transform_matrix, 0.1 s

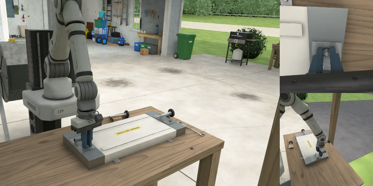R 509 -91 62, 0 0 -100, 7 -100 0, 12. Base. Camera 1263 -531 563, -69 65 -31, 67 74 6
matrix: 0.997 0.074 0.003 0.509 0.074 -0.997 0.003 -0.091 0.003 -0.003 -1.000 0.062; gripper: 0.012
base: 0.000 0.000 0.000

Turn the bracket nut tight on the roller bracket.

matrix: 0.997 0.074 0.003 0.508 0.074 -0.997 0.003 -0.091 0.003 -0.003 -1.000 0.062; gripper: 0.022
